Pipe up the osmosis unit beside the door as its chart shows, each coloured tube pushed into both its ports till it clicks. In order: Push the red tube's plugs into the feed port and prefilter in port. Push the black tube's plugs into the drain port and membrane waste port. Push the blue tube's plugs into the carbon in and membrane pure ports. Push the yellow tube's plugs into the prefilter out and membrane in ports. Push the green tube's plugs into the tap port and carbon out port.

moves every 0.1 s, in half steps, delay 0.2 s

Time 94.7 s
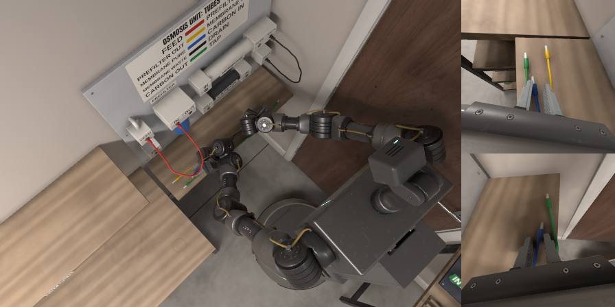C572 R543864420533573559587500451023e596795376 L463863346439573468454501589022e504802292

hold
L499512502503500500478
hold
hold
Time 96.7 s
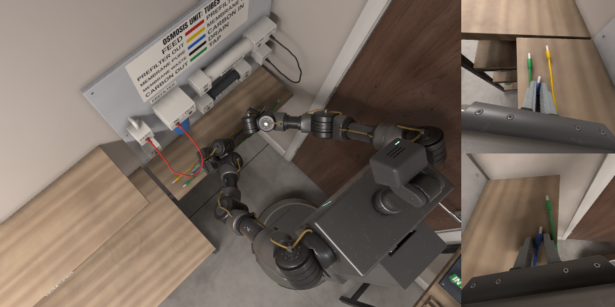C572 R545864421533573559587500451016e597795377 L464863345439573468454501589009e505802292

hold
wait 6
L498504503500500500500
hold
hold
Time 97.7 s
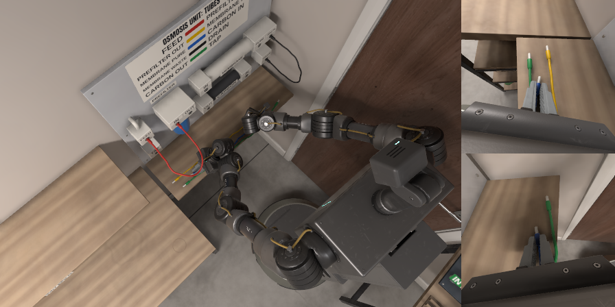C572 R545864421533573559587501451009e597795377 L464863345439572467454501589009e505802292

hold
L499502502500500500500
hold
L499502502
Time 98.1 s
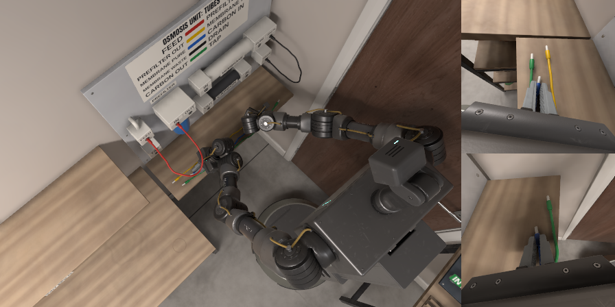C572 R544864422533573559587501451009e597795377 L464863345439572467454502589009e504802293

hold
hold
hold
hold
